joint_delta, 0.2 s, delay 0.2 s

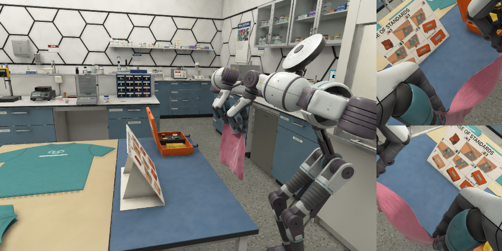R joints 119 34 -74 122 84 -94 66, 551 21 1098, -33 -8 -94, 87 36 -34, 0, tips 19 49 154, 26 63 155, 9 56 79. L joints 131 69 -86 133 91 -86 59, 522 222 1099, -34 -2 -94, -93 13 33, 0, tips 19 -48 154, 25 -63 155, 9 -56 79. Torso joints 422. Base. Camera 903 1322 1445, -10 -95 -28, -99 10 3

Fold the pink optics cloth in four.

R498510500503500496499500t504521493i502480492m500500500 L497512500503495497494500t504480493i503519492m500500500 B500500500
